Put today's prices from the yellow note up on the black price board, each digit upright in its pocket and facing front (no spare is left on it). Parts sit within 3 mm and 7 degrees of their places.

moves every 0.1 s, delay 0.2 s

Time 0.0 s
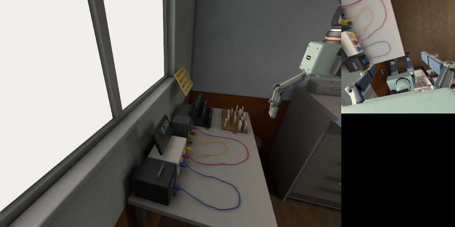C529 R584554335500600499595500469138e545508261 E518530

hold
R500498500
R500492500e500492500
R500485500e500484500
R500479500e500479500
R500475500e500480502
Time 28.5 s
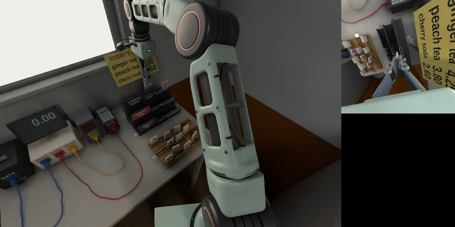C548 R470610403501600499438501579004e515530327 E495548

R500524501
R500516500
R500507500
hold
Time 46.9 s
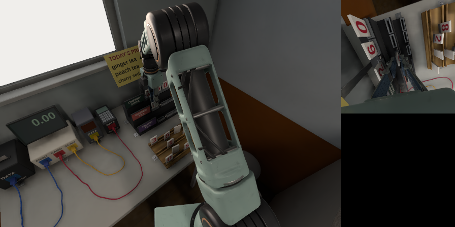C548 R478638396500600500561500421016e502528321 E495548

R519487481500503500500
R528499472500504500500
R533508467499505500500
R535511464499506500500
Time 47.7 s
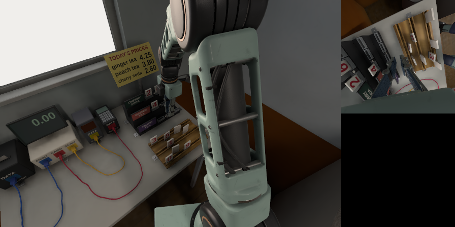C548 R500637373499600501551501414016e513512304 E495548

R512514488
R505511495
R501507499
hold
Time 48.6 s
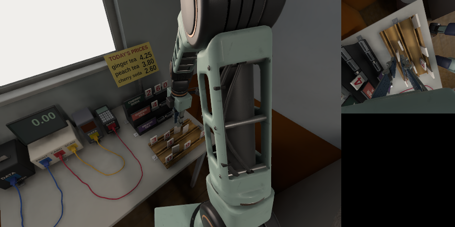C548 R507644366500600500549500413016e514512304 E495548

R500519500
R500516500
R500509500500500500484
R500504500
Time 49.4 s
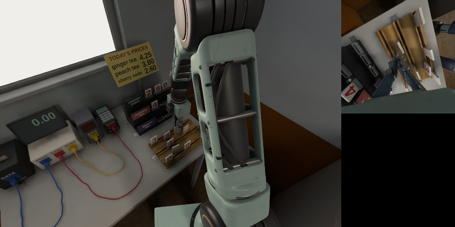C548 R507653366500600500548500412005e513515309 E495548

R500499500
R500493500
R500484500
R500472501
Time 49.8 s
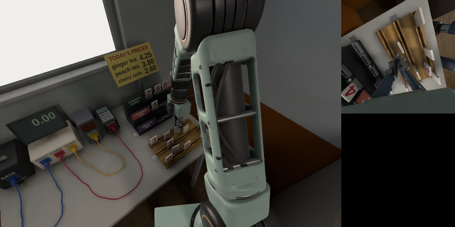C548 R507653366500600500548500412004e513515309 E495548

R499464502500499500500
R495466509500492500500
R492476516499482500500
R492486519499470500500
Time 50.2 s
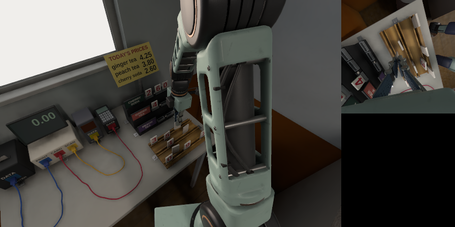C548 R506640367500600501550501413004e515510302 E495548

R493494516500461500500
R493497514500457500500
R494498514500457500500
R494498514500457500500
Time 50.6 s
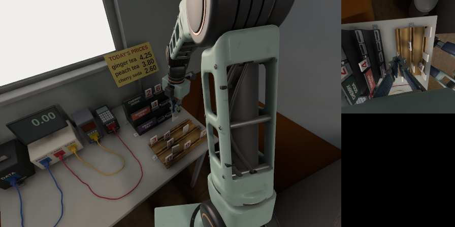C548 R503634375500600500585500448004e517512305 E495548

R493498514501456500500
R493498514501456500500
R494498515500457500500
R494499515500456500500
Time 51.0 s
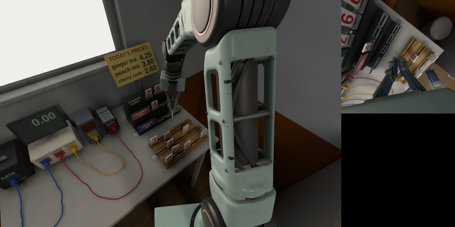C548 R500633381500600500599500511004e520515310 E495548

R493498514500455500500
R493498513501457499500
R494498514501457499500
R493498515500455500500
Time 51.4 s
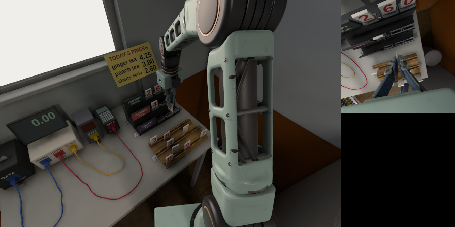C548 R497632387500600500571500570004e522518315 E495548

R494498514500457500500
R494498514500457500500
R493498514500456500500
R493498515500456500500
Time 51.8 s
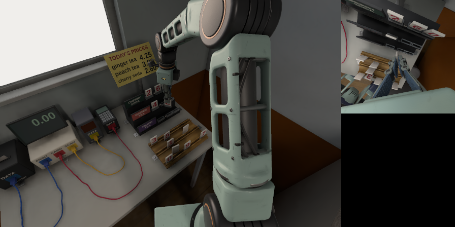C548 R494631393500600500512500599004e526523321 E495548

R493499516500458500500
R491501518500466500500
R491505519501477500500
R494508513501489500500
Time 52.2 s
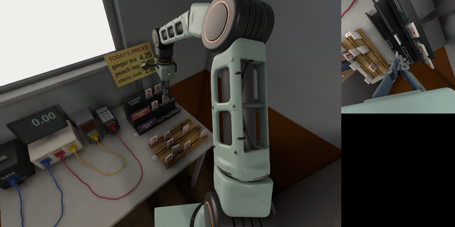C548 R491630400500600500451500587004e527529328 E495548

R497509506
R499506502
hold
hold
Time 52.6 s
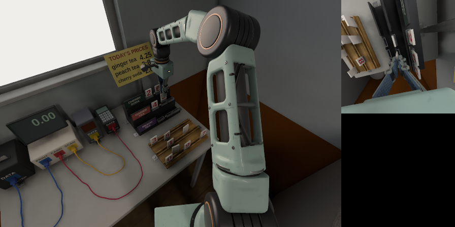C548 R489634405500600500439500579004e527533331 E495548

hold
R499503501
R499506502
R500508501
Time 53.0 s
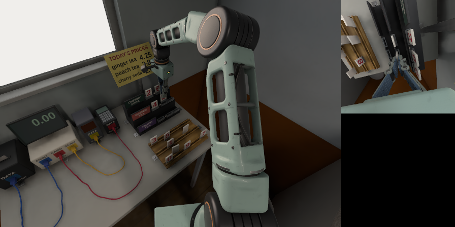C548 R489634405500600500439500579004e527533331 E495548

R500509500
R500510500
R500509500
R500507500
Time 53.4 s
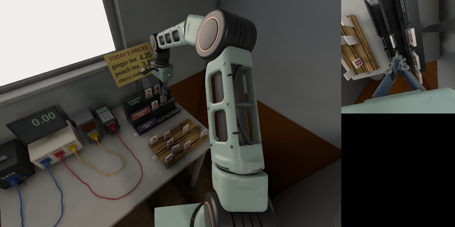C548 R489638405500600500439500579004e526535333 E495548

R500505500
hold
hold
R500502500500500500510
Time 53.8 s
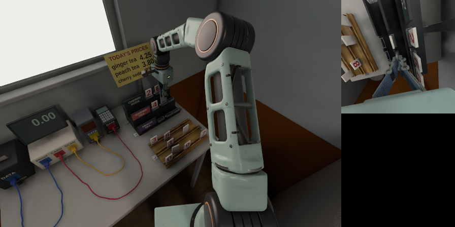C548 R489640406500600500439499579004e526536333 E495548

hold
hold
hold
R500496500
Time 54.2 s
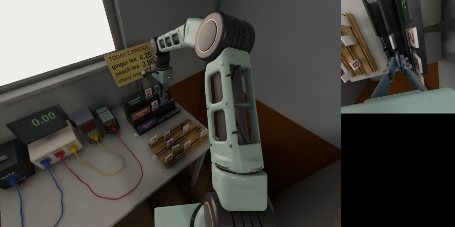C548 R489641405500600500439500579016e526536333 E495548

R500490500
R500484497
R501481493
R502485483499499500500
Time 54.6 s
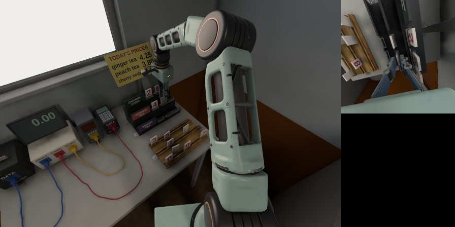C548 R489637405500600500439499579016e527534332 E495548

R503495470499498500500
R504503460500498500500
R505506454500498500500
R505507450499497500500
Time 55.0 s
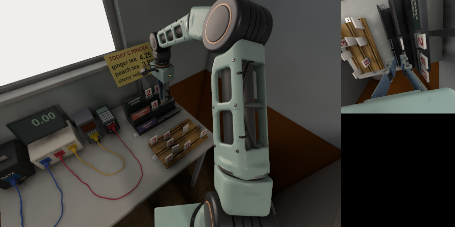C548 R490634393500600500437499578016e529525324 E495548

R505508451499497500500
R505508453499497500500
R505508454499497500500
R504509458
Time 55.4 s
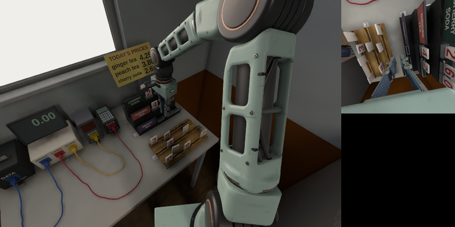C548 R492637372500600501434499575016e531515311 E495548

R503511469
R503513481
R501512491499499499500
R500508497
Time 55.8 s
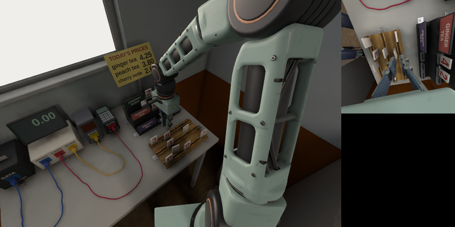C548 R494642358500600500432499574016e531511305 E495548

R500504500500500500500
hold
R500499500
hold
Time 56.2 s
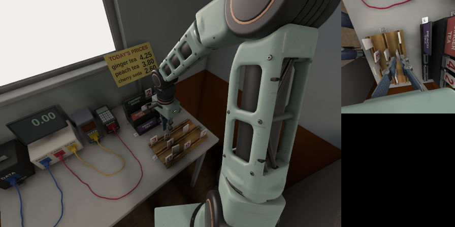C548 R494644357500600500432500573016e530512306 E495548

hold
R500505500
R499510500
R499516500
